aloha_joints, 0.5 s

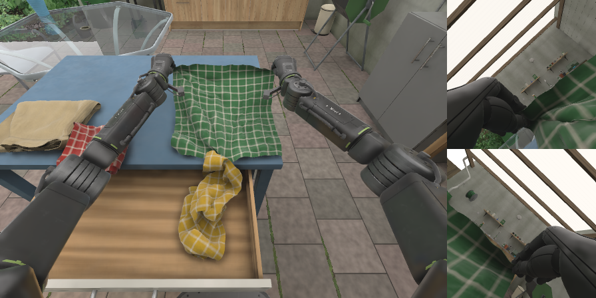R joints 65 29 -65 65 -24 -27 88, 794 -182 910, 80 5 -60, 60 4 80, 0, tips 12 39 105, 18 44 106, 4 38 105, -10 39 103, -23 40 92. L joints 57 20 -43 59 -20 -21 65, 808 184 910, 80 -4 -60, -60 3 -80, 0, tips 10 -37 105, 19 -41 105, 3 -43 106, -10 -38 102, -23 -40 92. Torso joints 597. Base. Head 0 50. Camera 132 0 1263, 64 0 -77, 0 -100 0
[0.999, 0.350, -0.749, 1.029, -0.352, -0.366, 1.127, 0.00, 0.010, -0.037, 0.105, 0.019, -0.041, 0.105, 0.003, -0.043, 0.106, -0.010, -0.038, 0.102, -0.023, -0.040, 0.092, 1.126, 0.500, -1.129, 1.131, -0.421, -0.477, 1.543, 0.00, 0.012, 0.039, 0.105, 0.018, 0.044, 0.106, 0.004, 0.038, 0.105, -0.010, 0.039, 0.103, -0.023, 0.040, 0.092, 0.597, 0.000, 0.000, 0.000, 0.000, 0.871]

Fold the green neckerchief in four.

[1.058, 0.259, -0.715, 0.820, -0.417, -0.265, 1.142, 0.00, 0.014, -0.053, 0.098, 0.016, -0.031, 0.101, 0.003, -0.037, 0.103, -0.010, -0.039, 0.102, -0.023, -0.040, 0.091, 1.119, 0.490, -1.129, 1.108, -0.418, -0.465, 1.541, 0.00, 0.015, 0.055, 0.098, 0.017, 0.032, 0.101, 0.004, 0.034, 0.103, -0.010, 0.039, 0.103, -0.023, 0.040, 0.092, 0.597, 0.000, 0.000, 0.000, -0.003, 0.871]
